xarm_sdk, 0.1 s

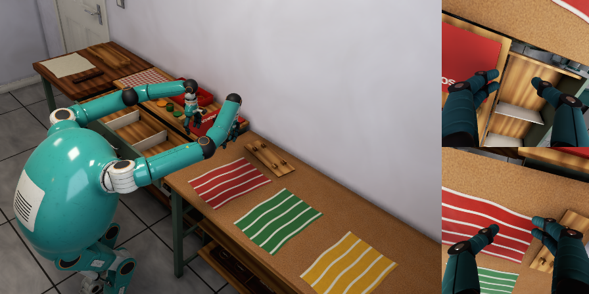R 667 -223 938, 0 5 -100, 97 24 1, 55, tips 0 -36 146, 12 35 147, -12 35 147. L 617 -21 934, 1 -5 -100, -96 -27 0, 54, tips 0 36 146, 12 -35 147, -12 -35 146. Base. Camera -471 -1235 2082, 58 54 -61, 71 -70 5
right.set_servo_cartesian([667.4, -222.7, 938.3, 179.5, -2.8, 104.2])
right.set_gripper_position(368)
right.move_thumb(0.0, -36.4, 145.5)
right.move_index(11.5, 35.2, 146.8)
right.move_middle(-11.5, 35.4, 146.8)
left.set_servo_cartesian([616.7, -20.7, 934.3, 180.0, -3.2, -74.5])
left.set_gripper_position(365)
left.move_thumb(0.0, 36.1, 145.8)
left.move_index(11.5, -34.9, 146.7)
left.move_middle(-11.5, -35.2, 146.4)
base.move(0.0, 0.0, 0.0)

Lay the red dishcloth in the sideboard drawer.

right.set_servo_cartesian([667.2, -222.6, 938.4, 179.6, -2.7, 104.2])
right.set_gripper_position(371)
right.move_thumb(0.0, -36.1, 145.3)
right.move_index(11.5, 35.1, 146.7)
right.move_middle(-11.5, 35.3, 146.8)
left.set_servo_cartesian([616.4, -20.5, 934.4, 180.1, -3.3, -74.5])
left.set_gripper_position(368)
left.move_thumb(0.0, 36.4, 145.9)
left.move_index(11.5, -35.3, 146.7)
left.move_middle(-11.5, -35.9, 146.4)
base.move(9.4, 13.0, -6.7)
